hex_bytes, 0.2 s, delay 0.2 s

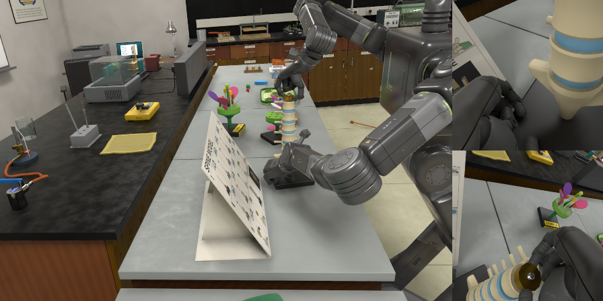R 185 349 1171, -1 100 0, -64 0 76, 17, tips 14 24 107, 17 67 108, 7 45 62, -11 43 56, -22 41 51. L 155 620 1124, 29 87 41, 82 0 -58, 15, tips 17 -26 106, 17 -68 108, 6 -43 74, -10 -40 66, -22 -39 59. Base. Camera 638, -3 40 91, 100 7 0

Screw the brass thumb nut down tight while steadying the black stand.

8097FD7FF8127F57C3D377DD79981A7F3874827800800800800800800800800800800800800800800800D08800800800800800800800800800800800800800800800800800800
